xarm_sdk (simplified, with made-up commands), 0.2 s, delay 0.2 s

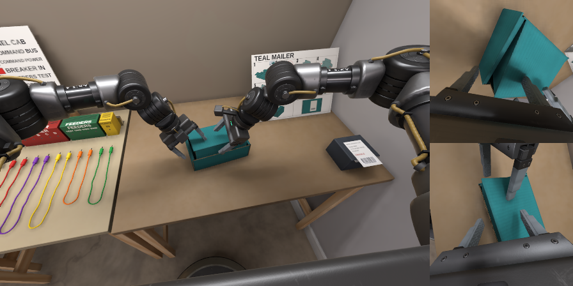R 535 -71 131, 19 48 -86, 96 10 27, 79. L 541 27 96, -1 -46 -89, 46 -79 40, 93. Base. Camera 127 -8 610, 63 -7 -77, -11 -99 0
right.set_servo_cartesian([534.9, -71.0, 130.6, 162.5, -26.3, 103.9])
right.set_gripper_position(611)
left.set_servo_cartesian([541.4, 26.5, 96.1, 155.7, 12.6, 24.2])
left.set_gripper_position(719)
base.move(0.0, 0.0, 0.0)

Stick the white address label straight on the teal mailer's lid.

right.set_servo_cartesian([519.1, -112.6, 159.2, 171.4, -37.9, 88.4])
right.set_gripper_position(619)
left.set_servo_cartesian([536.0, 25.2, 68.3, 155.9, 12.7, 24.2])
left.set_gripper_position(716)
